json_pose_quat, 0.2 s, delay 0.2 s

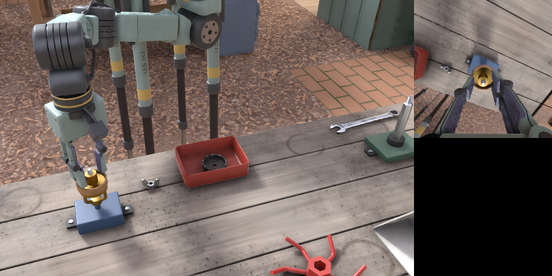R 624 -486 134, 0 0 -100, 15 -99 0, 36. Camera 1230 -616 648, -67 43 -61, 54 84 0
{"arm": {"position": [0.624, -0.486, 0.134], "rotation": [0.001, 0.997, 0.075, 0.000], "gripper": 0.036}}

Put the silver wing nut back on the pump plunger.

{"arm": {"position": [0.619, -0.463, 0.165], "rotation": [0.001, 0.990, 0.138, 0.000]}}
